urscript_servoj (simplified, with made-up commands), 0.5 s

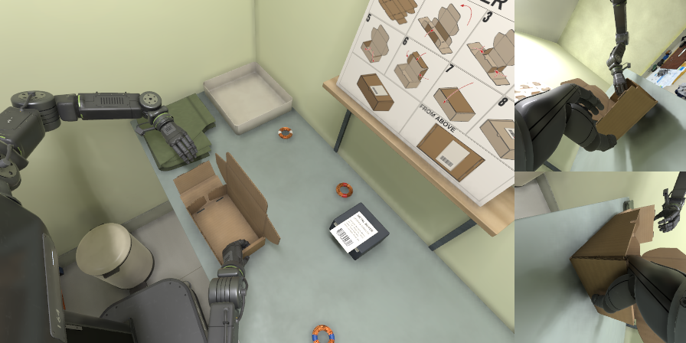R joints 40 37 -74 104 41 -35 -41, 479 -26 820, 59 3 -81, -10 99 -3, 7, tips 10 31 103, 18 50 104, 4 51 104, -11 49 102, -23 50 92. L joints 15 71 -33 88 149 -64 -110, 439 309 931, 24 -53 -82, -8 83 -55, 44, tips 12 -11 104, 17 -67 105, 3 -68 105, -11 -68 103, -23 -70 92. Torso joints 761. Base. Camera 418 -267 1650, 23 49 -84, 89 -45 -2
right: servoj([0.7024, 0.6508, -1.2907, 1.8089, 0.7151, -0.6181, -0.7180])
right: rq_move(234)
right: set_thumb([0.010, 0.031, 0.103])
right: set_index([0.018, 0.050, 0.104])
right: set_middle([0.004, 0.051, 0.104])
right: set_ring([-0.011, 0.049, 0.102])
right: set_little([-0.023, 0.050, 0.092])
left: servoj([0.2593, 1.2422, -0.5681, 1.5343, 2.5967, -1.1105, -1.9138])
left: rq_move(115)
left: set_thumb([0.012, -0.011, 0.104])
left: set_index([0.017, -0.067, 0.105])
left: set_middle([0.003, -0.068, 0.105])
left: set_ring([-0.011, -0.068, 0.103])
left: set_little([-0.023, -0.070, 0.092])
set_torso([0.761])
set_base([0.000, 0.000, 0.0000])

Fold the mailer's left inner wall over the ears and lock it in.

right: servoj([0.7027, 0.6510, -1.2937, 1.8024, 0.7195, -0.6105, -0.7245])
right: rq_move(254)
right: set_thumb([0.012, 0.040, 0.100])
right: set_index([0.017, 0.047, 0.103])
right: set_middle([0.004, 0.052, 0.104])
right: set_ring([-0.010, 0.047, 0.101])
right: set_little([-0.023, 0.051, 0.092])
left: servoj([0.2563, 1.2409, -0.5692, 1.5338, 2.5935, -1.1087, -1.9170])
left: set_thumb([0.013, -0.010, 0.104])
left: set_middle([0.003, -0.068, 0.106])
left: set_little([-0.023, -0.069, 0.092])
set_base([0.000, 0.000, 0.0002])
